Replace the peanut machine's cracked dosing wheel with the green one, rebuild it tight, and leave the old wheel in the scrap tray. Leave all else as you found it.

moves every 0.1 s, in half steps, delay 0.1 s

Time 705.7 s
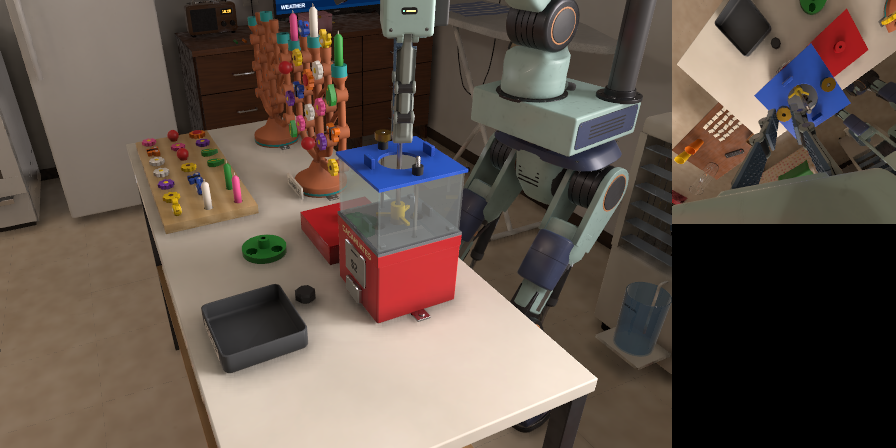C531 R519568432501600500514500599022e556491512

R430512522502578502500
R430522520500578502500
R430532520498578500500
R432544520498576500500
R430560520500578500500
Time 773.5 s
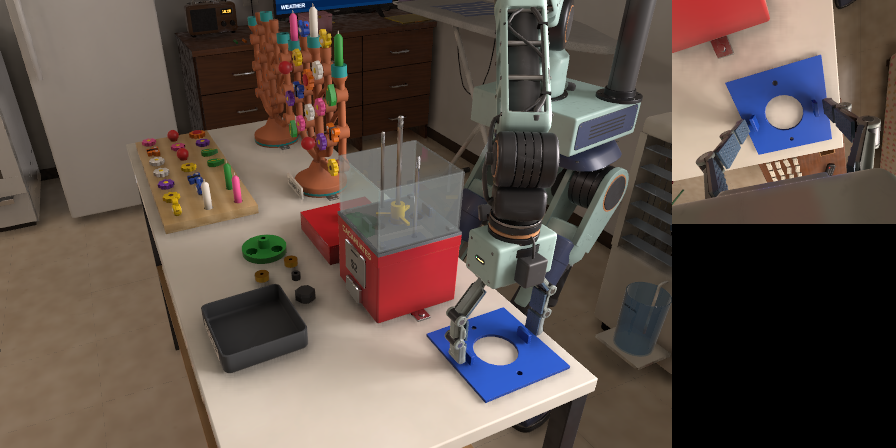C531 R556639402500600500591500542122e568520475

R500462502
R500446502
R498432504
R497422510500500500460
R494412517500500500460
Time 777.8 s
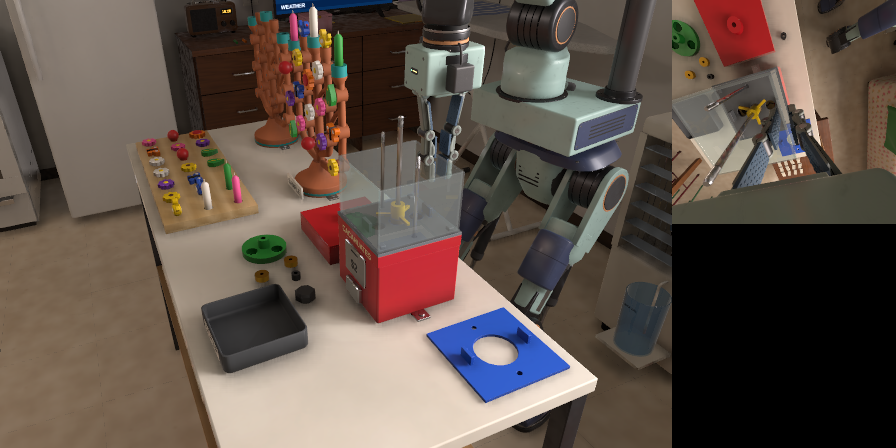C531 R538591448500600500591500541004e573479517

hold
hold
hold
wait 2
R500492500
R500480500
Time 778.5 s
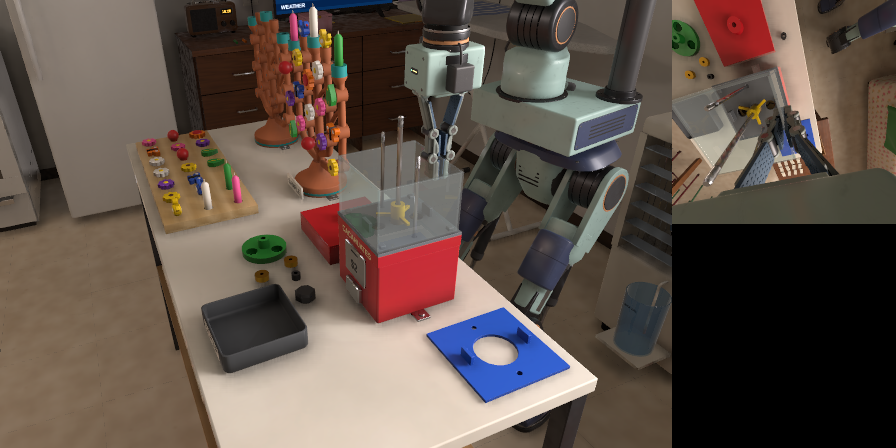C531 R538591448500600500591500541003e573479517

R500460500
R500444500
R500428500
R500416500
R502412502
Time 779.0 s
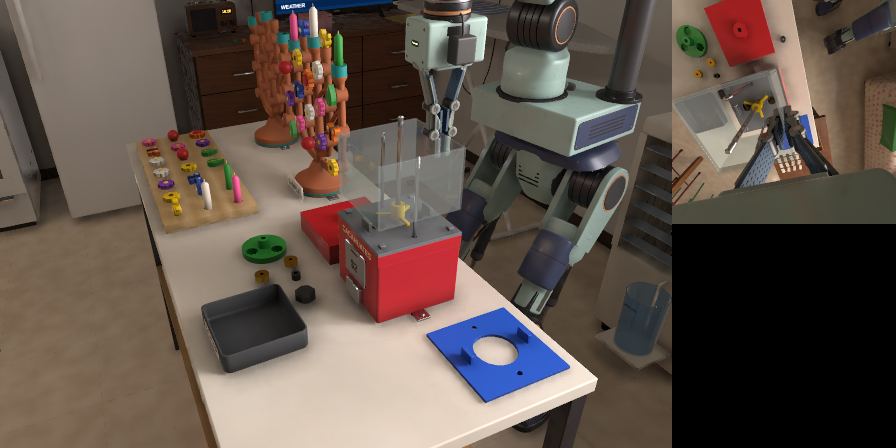C531 R538577448501600500591499541003e577476522

R502410502
R500406500
R500412500
R500418500
R502426500
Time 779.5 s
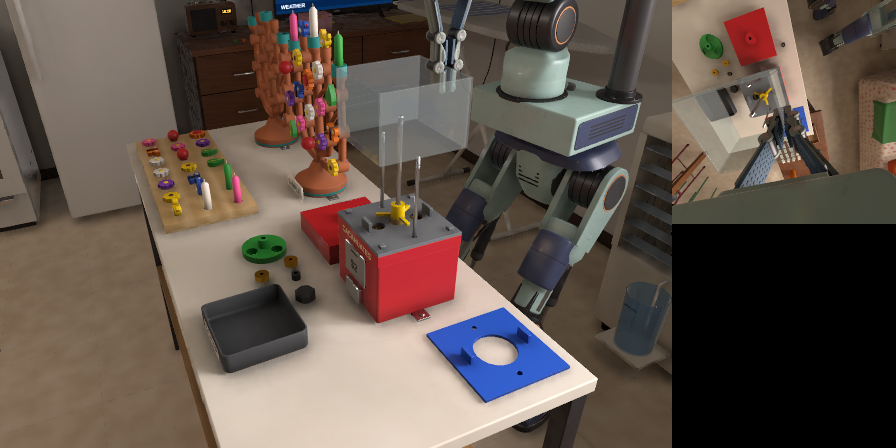C531 R538553448501600500591499541003e581474525

R505442489500506500500
R508458479500516500500
R514474464500526500500
R521480451498536502500
R525492439498544502500
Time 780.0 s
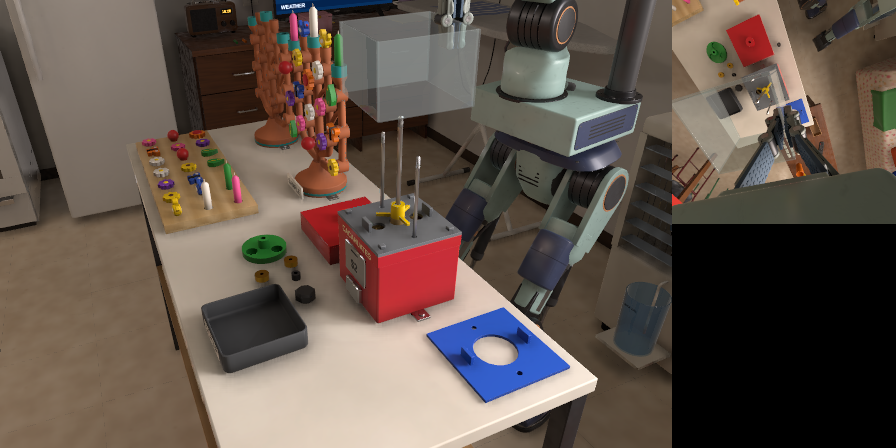C531 R540540442501600501597499526003e579476519

R528500430498550500500
R530508428498552498500
R530514428498552500500
R530522428498554500500
R528532428498552500500
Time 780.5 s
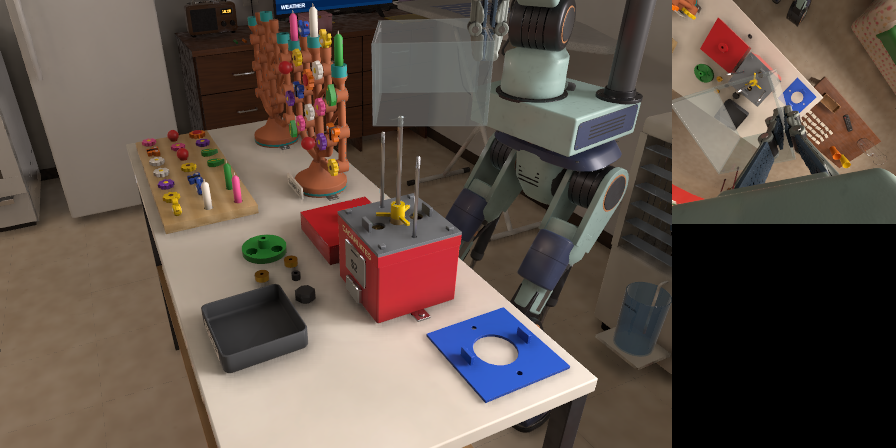C531 R548542423501600500598499478003e578485503

R528542428498552500500
R528552430500552500500
R530564432500550500500
R527574434498548502500
R523580441498544502500
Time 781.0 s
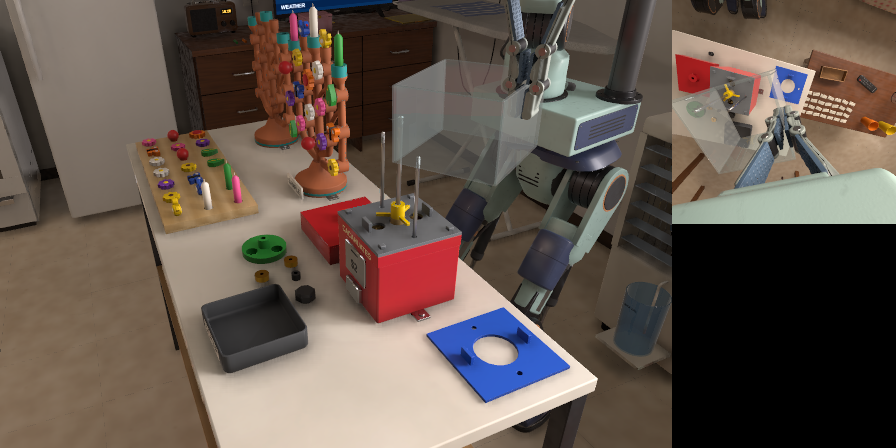C531 R556557404501600501576500435003e580497486

R522588447500538500500
R517592456500532500500
R516594462498528500500
R512594468498524500500
R511596475500520502500
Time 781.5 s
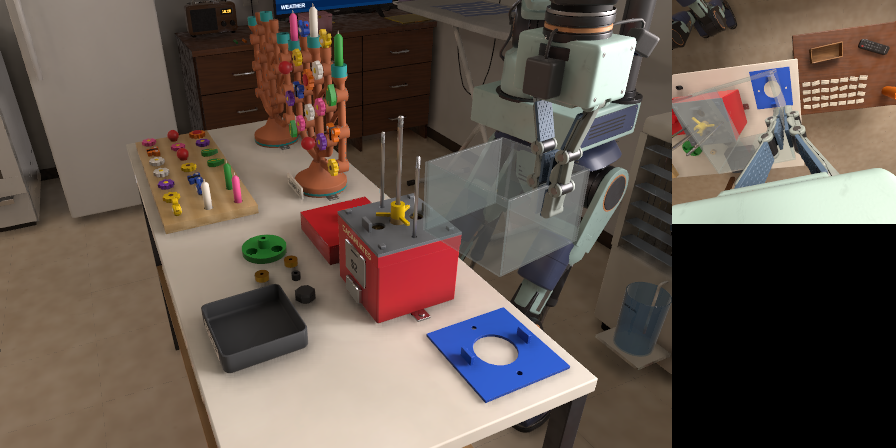C531 R561582391501600500550499413003e581510476

R508596481502514502500
R505590487500508500500
R502582496500504500500
R500578500
R502570500
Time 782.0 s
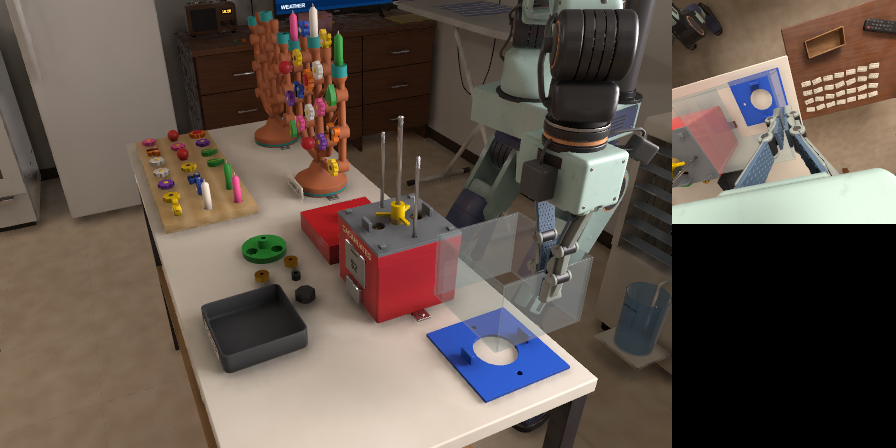C531 R563608387500600500541500409003e581519471

R500562502
R500548502
R500534500
R500520500
R500512500
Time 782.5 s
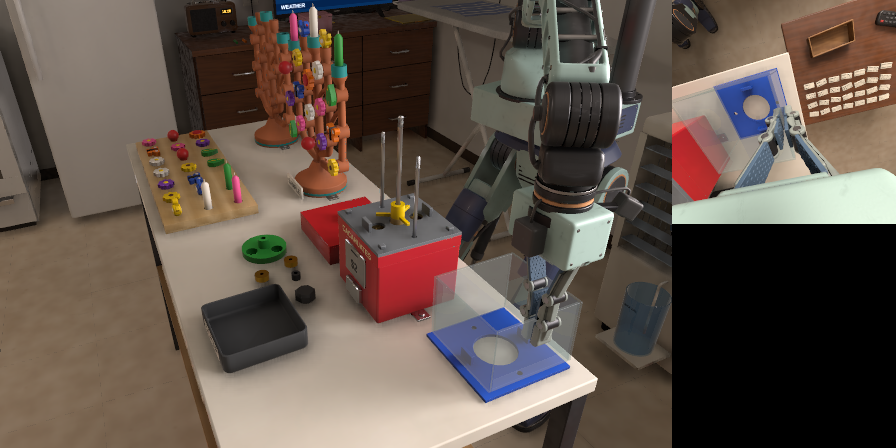C531 R563622387500600500541500409003e581524469

hold
R502502500
hold
R500500502
hold
hold
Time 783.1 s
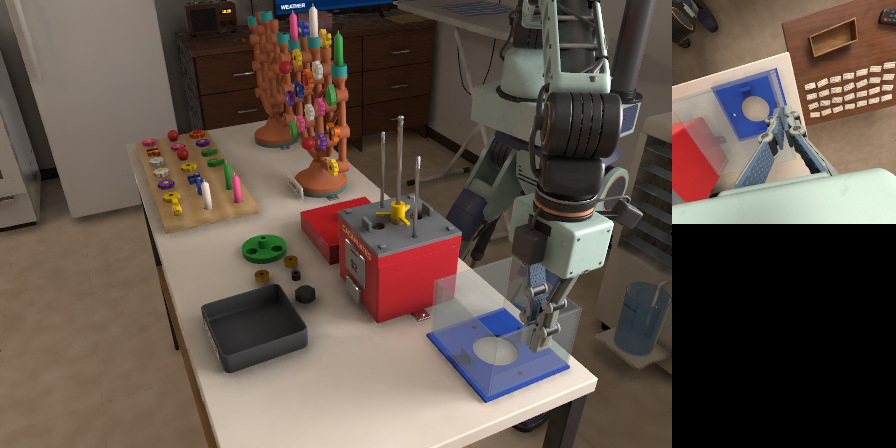C531 R563623387500600500541500409003e581524468

R500502500
R500504500
R500506500
R500498500
hold
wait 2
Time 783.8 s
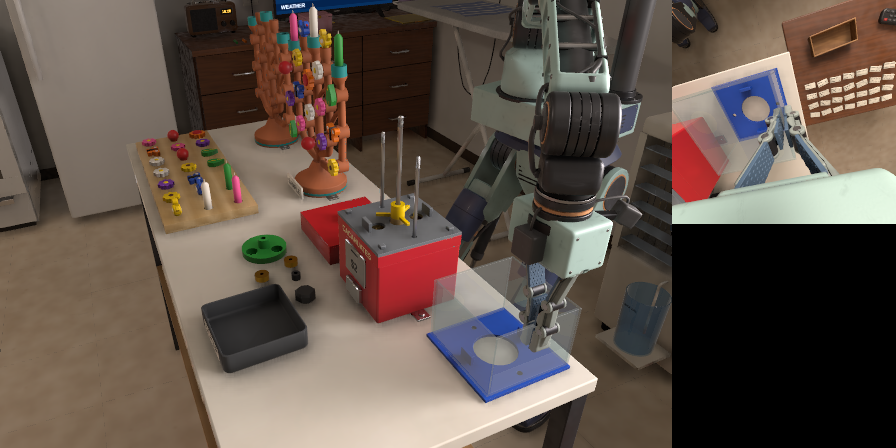C531 R563623387500600500541500409003e581524468

hold
hold
R500498500500500500524
hold
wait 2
R500492500
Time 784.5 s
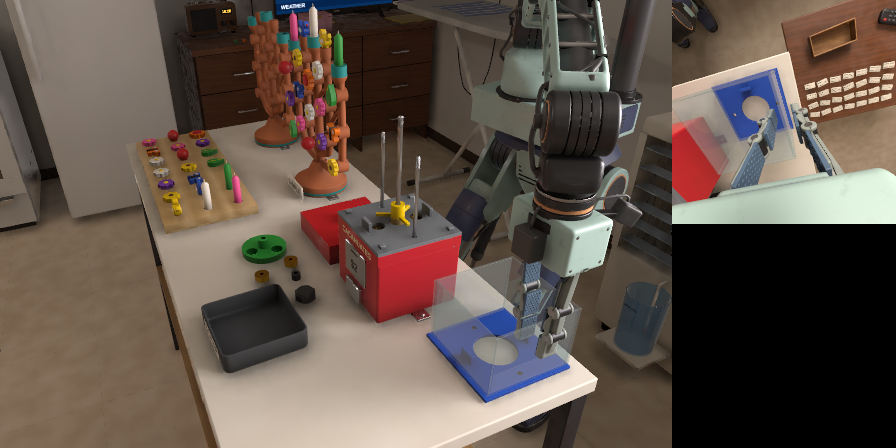C531 R563623387500600500541500409030e581524468

R500482500
R500468500
R500462500
R500456500
R500454504500500500508
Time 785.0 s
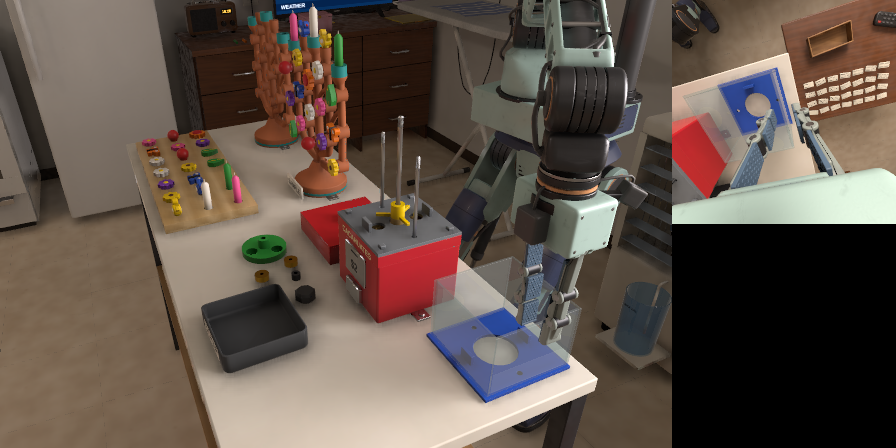C531 R562614387500600500541500409030e581520470

R495458513498500502500
R487464526498500504500
R477470545497500508500
R469474560495500513500
R460474573494500515500
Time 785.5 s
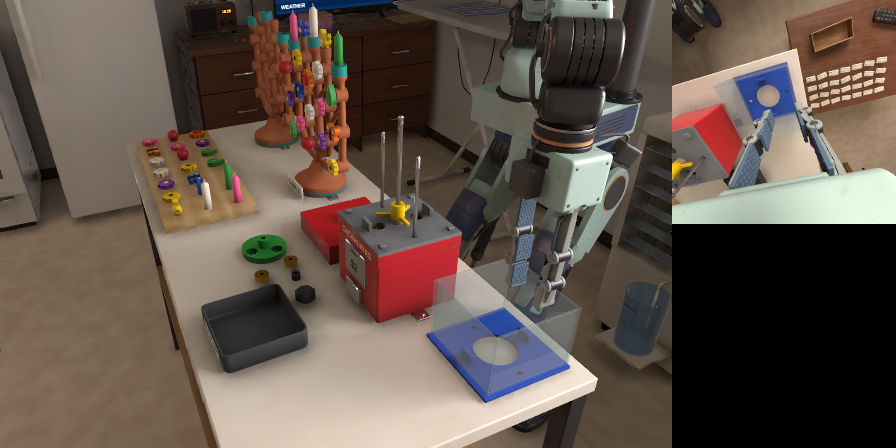C531 R558605396494600497541500409038e583505479

R455476584492500517500
R456478588492500517500
R458480585494502517500
R456482586494502519500
R458480585494500517500
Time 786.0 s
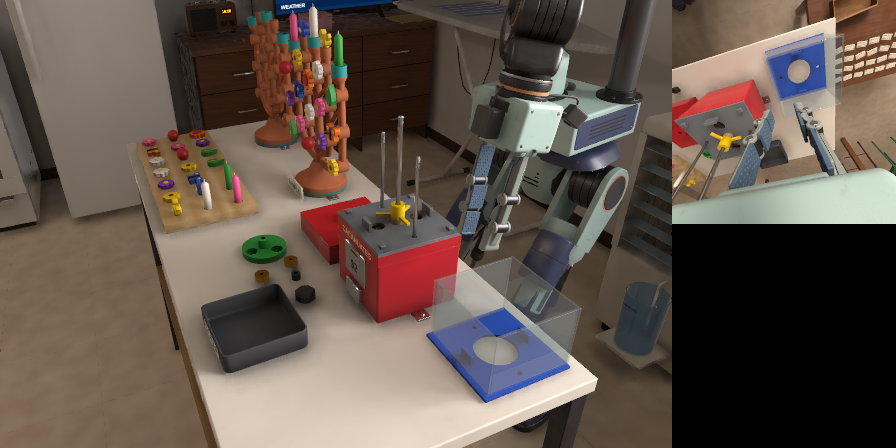C531 R546599419477597489541499409038e588485498

R456480588494500517500
R456480586496500517500
R461482577496500517500
R467484564496502515500
R476486549497502510500
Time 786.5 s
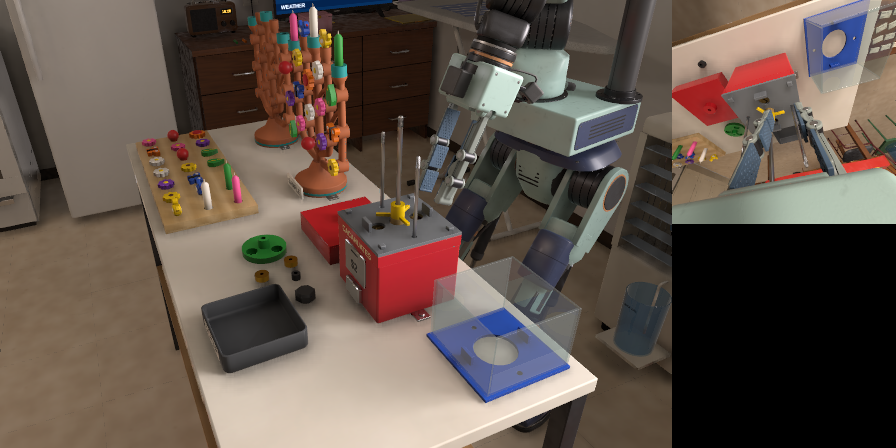C531 R535593441463591482541499409038e593475515

R484488532499500506500
R492494517
R496498504
hold
hold
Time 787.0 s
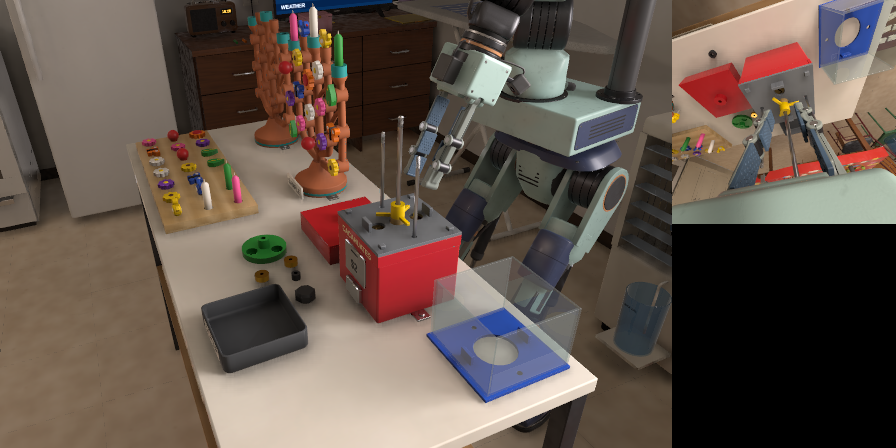C531 R533592446461590482541500409038e594473519

hold
R494508497
R485516494
R475526491
R468530488
R468532488
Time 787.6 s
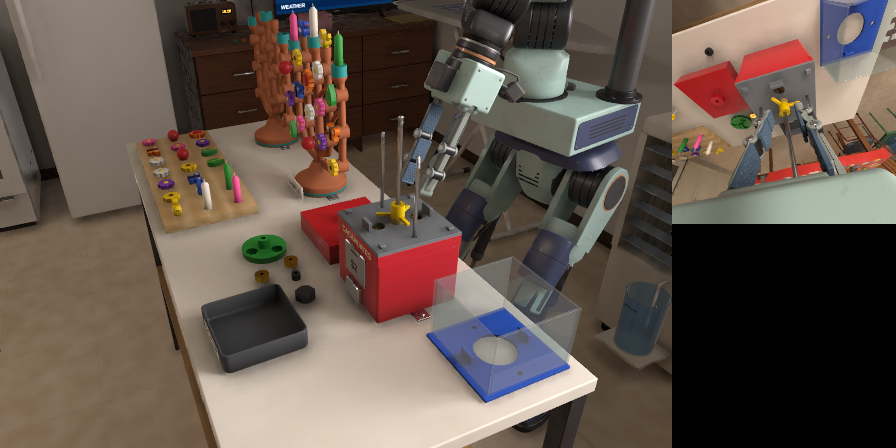C531 R529596444461590482541500409038e591476513

R475528489
R481520492
R487512493
R492506497
R496502498
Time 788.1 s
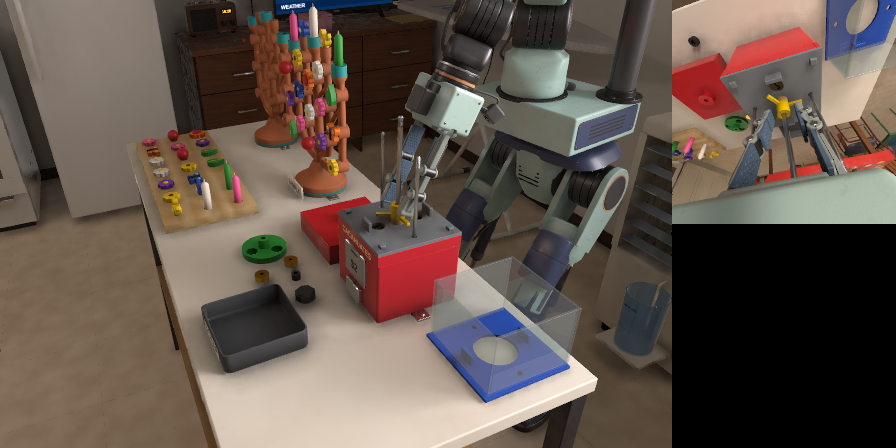C531 R523602442461590482541500409038e588479508

R500502500
hold
R500500500500500502472
hold
hold
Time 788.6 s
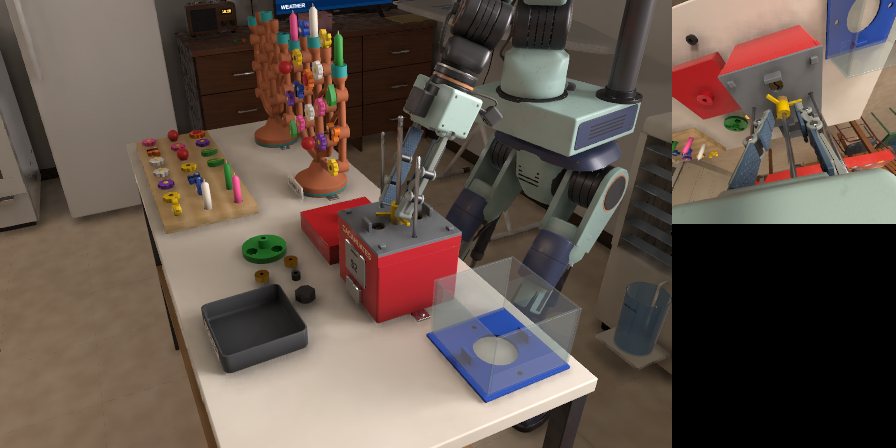C531 R523602442460590482541500409035e588479508

hold
hold
hold
hold
hold
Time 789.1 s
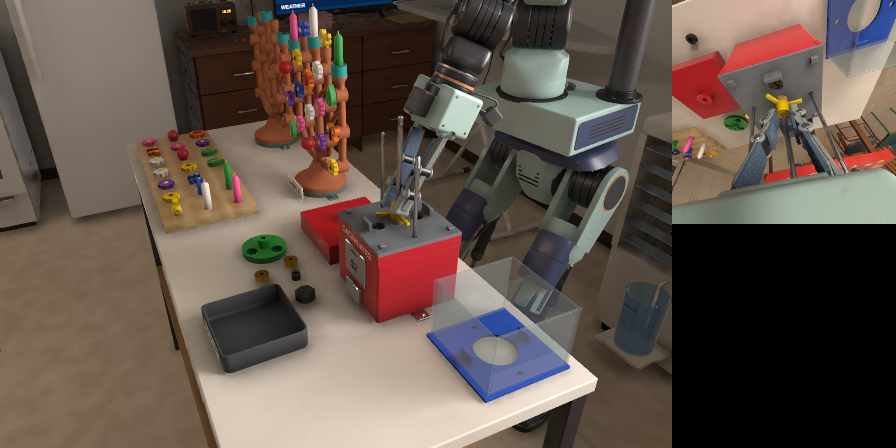C531 R523602442460590482541500409021e588479508

R500492500
R500480500
R500462500
R500448502
R500434502
